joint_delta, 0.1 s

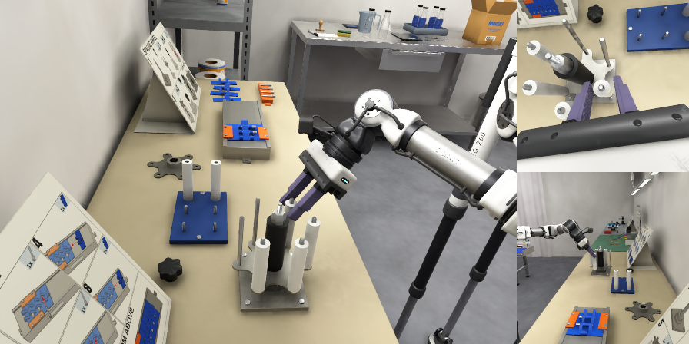R joints -59 83 83 131 124 85 -65, 732 -47 136, 60 -5 -80, -9 -100 0, 35. Torso joints 671. Camera 1017 438 546, -34 -78 -52, -93 36 7

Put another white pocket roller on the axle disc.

R502505490499491504501500
